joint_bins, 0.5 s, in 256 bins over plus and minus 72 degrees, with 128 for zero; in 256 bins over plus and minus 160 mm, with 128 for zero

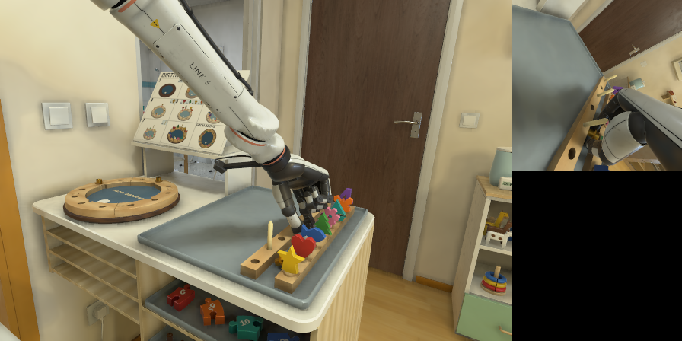R joints 13 16 114 -49 13 18, 663 -172 31, 3 -37 -93, 100 1 2, 8, tips 21 45 176, 23 86 178, 10 62 95, -14 58 84, -30 58 76. Torso joints 387. Base. Camera 53 -385 326, 84 49 -24, 51 -86 4

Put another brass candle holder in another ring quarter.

126 125 123 144 136 108 0 128 128 128 128 128 128 128 129 125 128 129 126 127 129 126 128 128 128 128
